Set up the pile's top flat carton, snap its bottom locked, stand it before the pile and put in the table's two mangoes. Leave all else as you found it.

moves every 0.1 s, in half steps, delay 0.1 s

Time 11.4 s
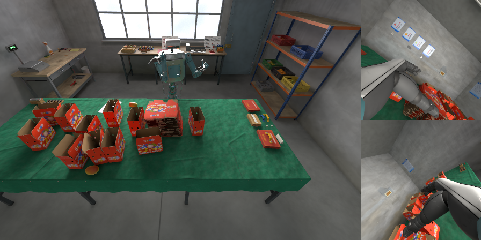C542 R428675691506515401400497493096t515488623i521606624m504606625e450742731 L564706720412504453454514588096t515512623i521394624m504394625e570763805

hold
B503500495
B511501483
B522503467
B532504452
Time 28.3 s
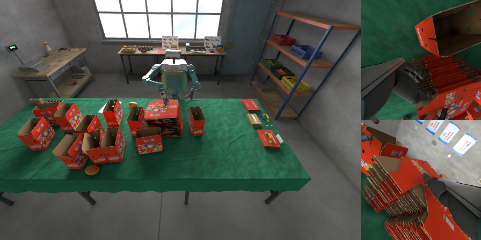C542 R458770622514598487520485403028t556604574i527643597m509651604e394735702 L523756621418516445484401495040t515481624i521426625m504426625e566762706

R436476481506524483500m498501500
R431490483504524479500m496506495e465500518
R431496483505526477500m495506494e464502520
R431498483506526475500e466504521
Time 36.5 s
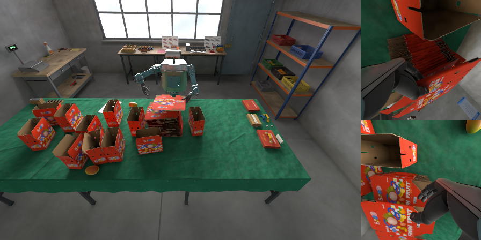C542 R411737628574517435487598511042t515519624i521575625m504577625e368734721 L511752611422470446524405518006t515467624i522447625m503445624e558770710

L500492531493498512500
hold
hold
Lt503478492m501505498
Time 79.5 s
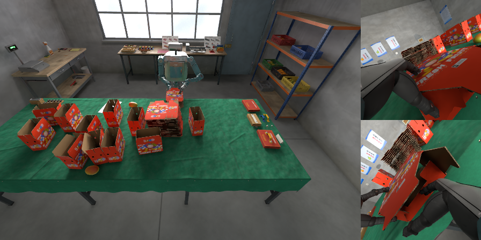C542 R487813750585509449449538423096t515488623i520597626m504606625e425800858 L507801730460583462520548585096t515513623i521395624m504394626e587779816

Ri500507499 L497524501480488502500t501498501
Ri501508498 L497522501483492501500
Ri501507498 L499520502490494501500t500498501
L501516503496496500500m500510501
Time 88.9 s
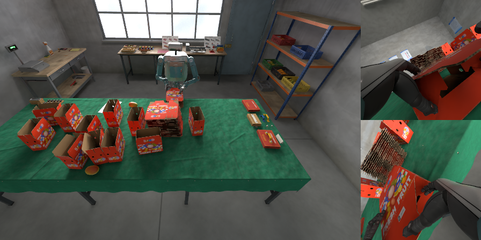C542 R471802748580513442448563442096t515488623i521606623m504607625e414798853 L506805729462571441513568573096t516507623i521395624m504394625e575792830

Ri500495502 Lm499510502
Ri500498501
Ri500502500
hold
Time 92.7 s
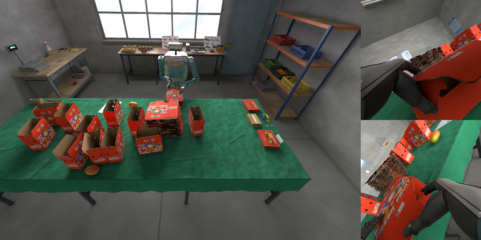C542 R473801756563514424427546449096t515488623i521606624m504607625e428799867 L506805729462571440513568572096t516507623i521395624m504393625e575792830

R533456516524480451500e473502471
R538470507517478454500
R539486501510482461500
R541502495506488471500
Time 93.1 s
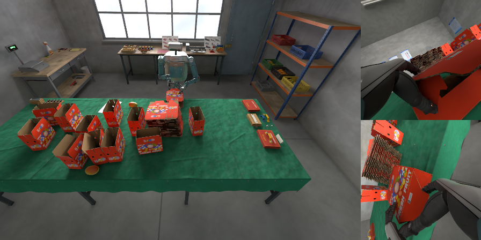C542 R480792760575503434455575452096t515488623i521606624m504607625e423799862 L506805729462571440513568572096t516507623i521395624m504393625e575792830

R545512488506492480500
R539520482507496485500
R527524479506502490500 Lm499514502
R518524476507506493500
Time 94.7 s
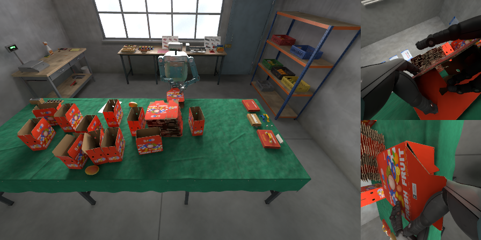C542 R495799740571492430477591465096t515488623i521606624m504607625e434799844 L507805729462571440512568572096t516508623i521395624m502393625e575792830

R503496488 Lt500503500
hold
Lm503516501
Rt501500499
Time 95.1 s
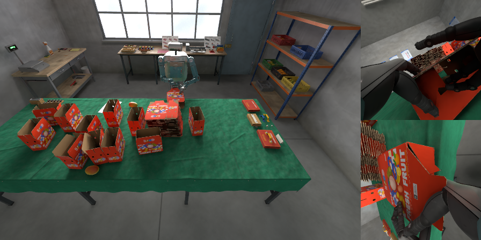C542 R495799739571492430477591465096t515488623i521606624m504607625e434799842 L507805729462571440512568572096t515512623i521395624m503393625e575792830

hold
Rt500501499
Rt500503500
Rt500504501
Rt500504501
Rt500503501
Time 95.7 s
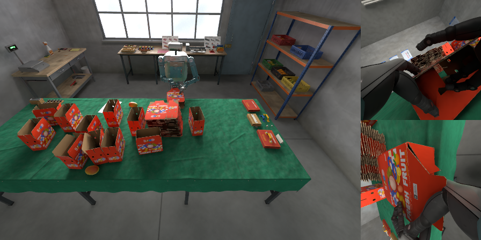C542 R495799739571492430477591465096t516491622i521606624m504607625e434799842 L507805729462571440512568572096t515512623i521395624m504394625e575792830

hold
Rm500499501
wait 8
Rm500499499
Lm501514502
hold
Rm500499500
hold
hold
hold
hold
Rm500499501
hold
hold
hold
Rt501500500
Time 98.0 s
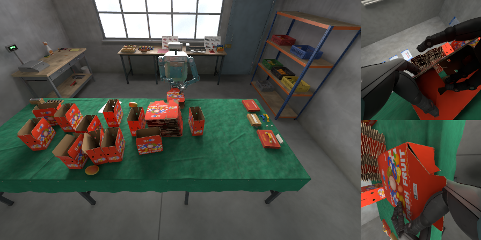C542 R495799739571492430477591465096t517494623i521606624m505606625e434799842 L507805729462571440512568572096t515512623i521395624m504394625e575792830

hold
hold
Rm501500500 Lm501515501
hold
Rt499500500
hold
Rm499500500
hold
hold
hold
hold
hold
hold
Rm501499500 Lm501515502
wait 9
Rm499500500
hold
hold
hold
Rm501500500
hold
hold
R503500499 L500510500501502498500t500495501i500502501m501507501
R499500506 L499510497499504497500i500504501m500502500
R493500515 L500510496498504496500i500504501m500501500
R486500519499498502500 L500508496498504496500t500493502m500503501
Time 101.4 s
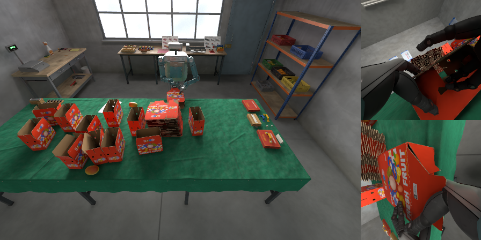C542 R495799739571492430477591465096t516494623i521606624m504607625e434799842 L507805728462570439513569571096t515508624i521397625m504393625e575792830

R472502522495492504500t500499500 L502508497t500493502i499502501
R459502519494488506500t500496500
R450502516493484512500t500496500e415494496 Lt499497501
R447502509492482516500t500497500 Li499504501m500503500
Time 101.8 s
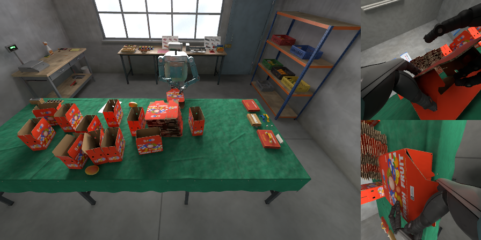C542 R489799744574492434476589462096t516492623i521606624m504607625e426799846 L507805728462569439516570569092t516502626i522397625m504394625e575792830

R447504502491484522500t500497500
R451506495489488526500 Li500504501
R458506492484490530500 Lt499500500m500504501
R461508490483490532500
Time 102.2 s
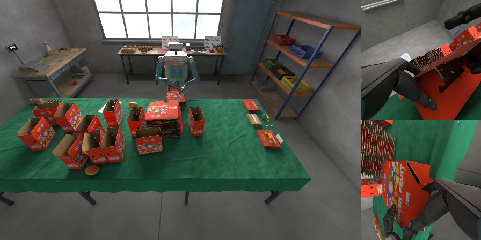C542 R479800745582499443468582453096t516488623i521605624m504607625e410796843 L507805728462569439516570570092t516501626i521397625m504393625e575792830

R467508484484492533500
R475508480486494529500
R487506487494498517500
R494502494499500506500
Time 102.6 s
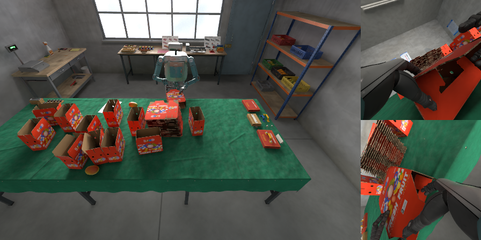C542 R472802742584512447454567442096t516487623i521605624m504607625e403794841 L507805728462569439516570570092t516502626i521397625m504393625e575792830

hold
hold
Lt499500500
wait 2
Li500505502
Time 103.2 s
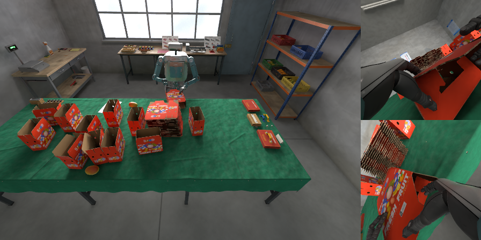C542 R471802741584514447452565442096t516487623i521605624m504607625e403794840 L507805728462569439516570570092t516502626i521397625m504393625e575792830

hold
hold
Lm500505501
hold
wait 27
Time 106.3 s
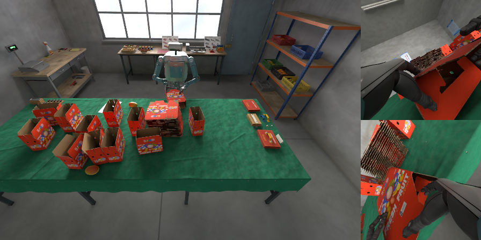C542 R471802741584514447452565442096t516487623i521605624m504607625e403794840 L507805728462569439516570569092t515503626i522398626m504394625e575792830

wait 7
R500500512e491498506 L502512501
R499500528 L502514501
R494502543 L502514501
R487502551
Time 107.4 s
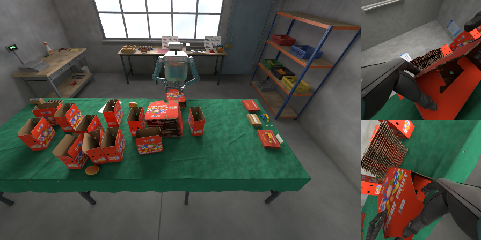C542 R471802745584514447452566442096t516487623i521605624m504607625e402793842 L506805728462569438516570569092t515502626i522398625m504393625e575792830

R482500555
R476500553
R457496539498500499500e450478542
R434490518e435466528
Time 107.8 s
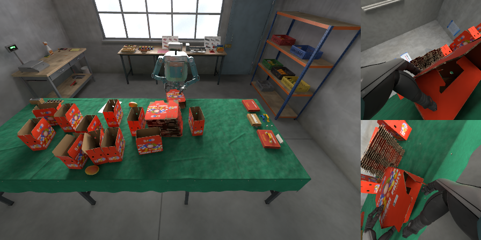C542 R466802757584514447452565442096t516487623i521605624m504606625e397793853 L506806728462569438516571569092t515502626i522398625m504393625e575792830

R426486489e432460502
R434484466497500501500e448464481
R472492450481500512500e494496475
R515502446465498523500e535524477
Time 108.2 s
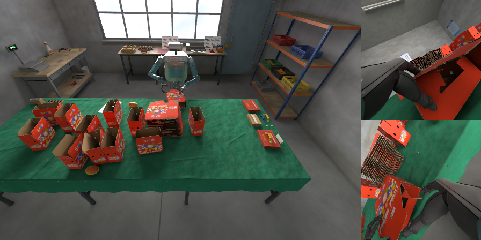C542 R452799753583513446451563440096t516487623i521605624m504607625e385785854 L506805728462569438516571569092t515502626i522398625m504393625e575792830

R534506460469490516500e532520475
R533504478481482504500
R529504488490478496500
R527502491495476492500
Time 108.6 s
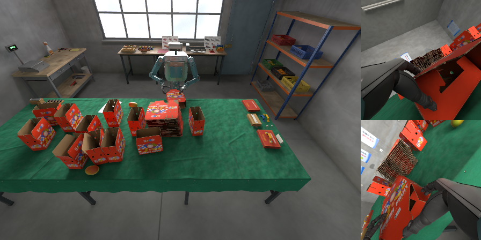C542 R459800746587510452453546425096t516487623i521605624m504606625e389788849 L506806728462569438516571569092t515502626i522398625m504393625e575792830

R525502487500480493500
R519502481505488496500
R518504478510494499500
R519504477514498500500
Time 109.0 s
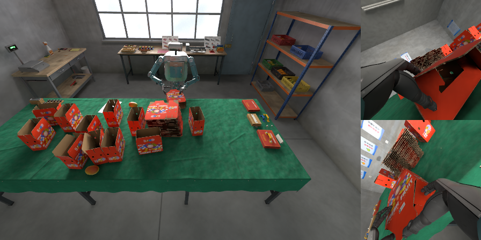C542 R463800744592507462464548420096t516487623i521605624m505606625e385784840 L507806728462569438515570569092t515502626i521398625m503393625e575792830

R522506476515502498500
R520510475517506499500m498500501 Lt500498500i500502500m501503500
R521512478520510498500m498500501 Lm501503501
R519512477521512497500
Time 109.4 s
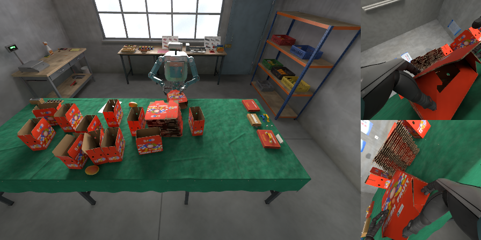C542 R466801739591512459460557428096t516487623i521605624m506606625e388784834 L507806728462569438515571569091t515501626i520397625m503393625e574792830

R517510485515508495500m497501501
hold
hold
hold
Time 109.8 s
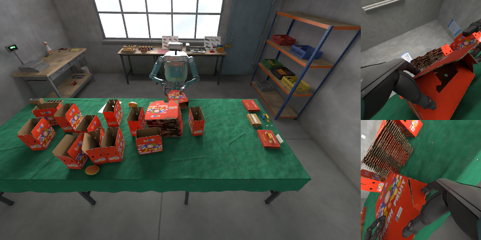C542 R467802736588514455456562435096t516487623i521605624m504607625e392786832 L507806728462569438515571569090t515500626i519397625m504393625e574792831

Rm498499501
hold
hold
hold
Rm498498501
hold
hold
hold
hold
hold
Rm498497501
hold
hold
Rm498497502
hold
hold
hold
hold
hold
hold
Rm499497500
hold
hold
hold
hold
hold
hold
hold
hold
Rm498496502
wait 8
Rm499496501
hold
hold
hold
hold
hold
R489500503490490496500e473484502
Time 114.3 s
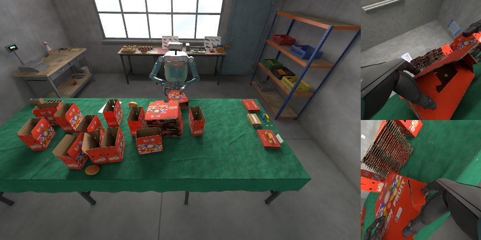C542 R467803736588515455456562435096t516487623i521605624m504606625e392786832 L507806728462569438515571569090t515500626i519397625m504393625e574792831

R472498504478486498500e456476510
R474504507467488508500m499497500e479496527
R495516511458496521500m501502499e523528545
R517522511456514529500m501503499e584564569
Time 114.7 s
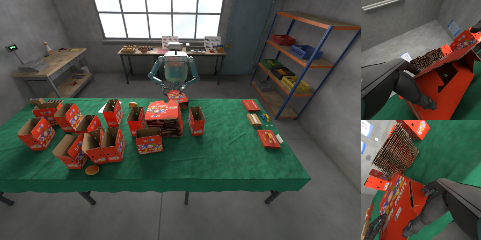C542 R463802737591510459460551424096t516487623i521605624m503603626e387784834 L507806728462569438515570569091t515501626i520397625m504392625e574792830

R525522506461530528500e636580585
R522516499478538519500m500502500e658566580
R518506495493540507500m500501500e654542559
R514502492503538499500e634520539
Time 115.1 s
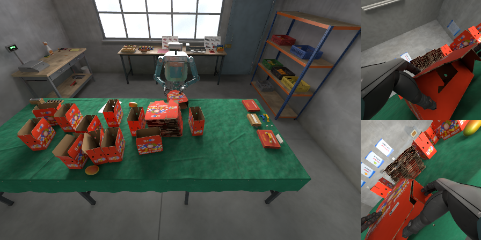C542 R466806738581514442441522422096t516487623i521605624m504606625e411797849 L507806728462569438515570569091t515501626i520397625m504392625e575792830

R511500493505532496500e599506522 Lt500499500
R506494494506518494500
R502490497508508491500
R500484496512500484500e469500478
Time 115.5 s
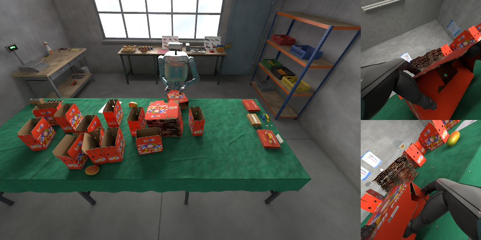C542 R468806736567515427426525437096t515487623i521605624m504606625e431800854 L507806728462569438515570569091t515501626i520397625m504392625e575792830

R500482496513498482500e450498471
R499488497509498489500e462498478
R500496500503498495500
hold
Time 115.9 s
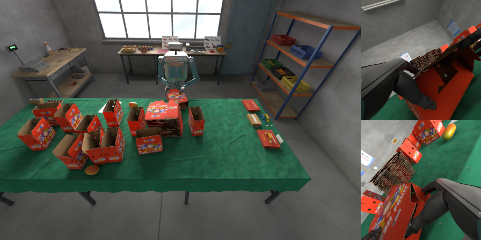C542 R468803736568514428429537440096t515487623i521605624m504607625e424799850 L507806728462569438515570569091t515501626i520397625m504392625e575792830

Lt501499500
hold
R503500499499498502500 L502512501501502498500
R508500498497494505500 L503514499497504498500
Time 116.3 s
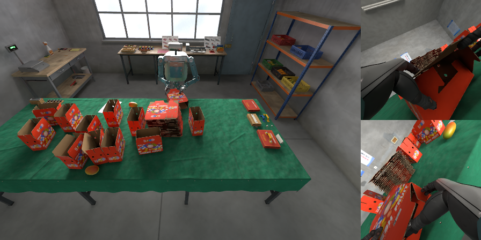C542 R468803736569513429430537439096t515487623i521605624m504606625e424799850 L507806728462569438515570569091t516500626i520397625m504392625e575792830

R514498497495488504500 L504516498493504496500t499500500
R513498494496486502500 L506516499493504496500
R510498492497482501500 L504516500496504495500
R505500489499476502500
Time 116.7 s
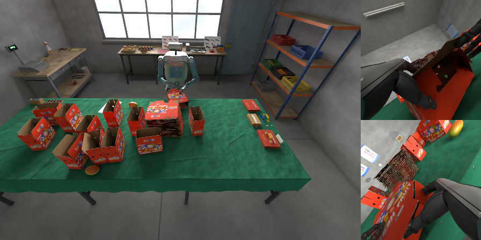C542 R471802735573513433433534434096t515487623i521605624m504607625e420799848 L507806727461566435518574565091t517500626i520396625m504392625e573793832

R501502487500472500500
R499502487502472501500
R495502490498466503500
R488506493491456506500
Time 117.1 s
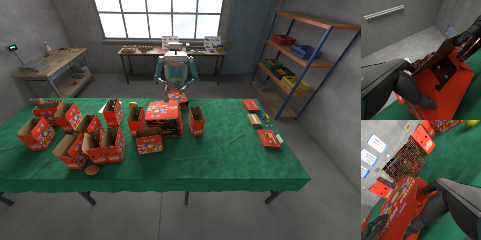C542 R472802734584513448447533422096t515487623i521606624m504606625e407795839 L507807727461565435520575563091t516500626i520396625m504392625e573793832

R479506496490454505500
R476504497496458500500
R480500497501460498500
R480496494509466496500
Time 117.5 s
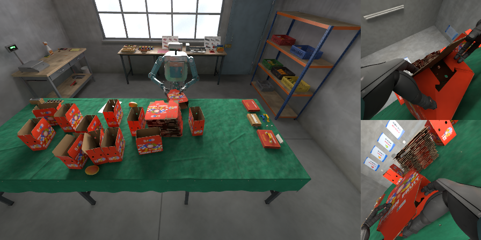C542 R469803734596513475472528408096t515487623i521605624m504606625e387780825 L507807727461565435520575563091t516500626i520396625m504392625e573793832

R479492492522476490500i499501500
R486490489532488490500i499501499
R498492492531504496500i500500499
R512500496524518503500i500498500
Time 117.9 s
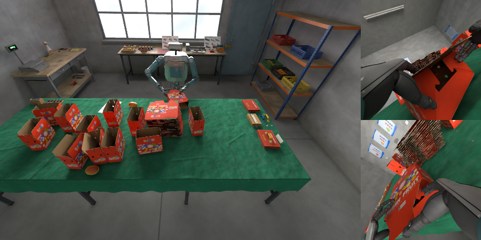C542 R466801733599508493491541409096t516487623i521606624m504606625e380757808 L507807727461565435520575563091t516500626i520396625m504392625e573793832

R521504501521530508500i500502499
R523506498520536510500
R515506495516534508500i501505498
R506502494508522505500
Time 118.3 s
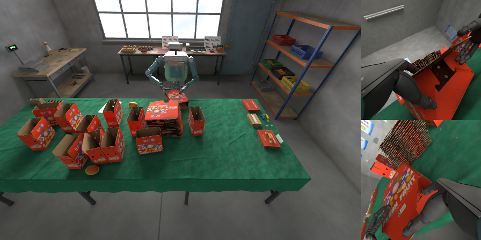C542 R469802732596515477472555421096t516487623i520601626m504606625e382766814 L507807727461565435520575563091t516500626i520396625m504392625e573793832

hold
hold
R507504500498502515500i500506498
R513506501496506533500
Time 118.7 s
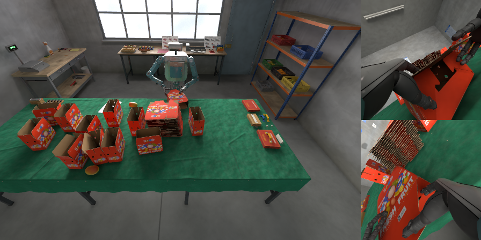C542 R470802731593518468464557426096t516487623i521601626m504606625e385772816 L507807727461565435520575563092t516500626i520396625m504392625e573793832

R516508501490508543500i500506498
R513512499486508548500i500505498e531514484
R509512496488510549500e535508477
R505512492491514549500e540506473
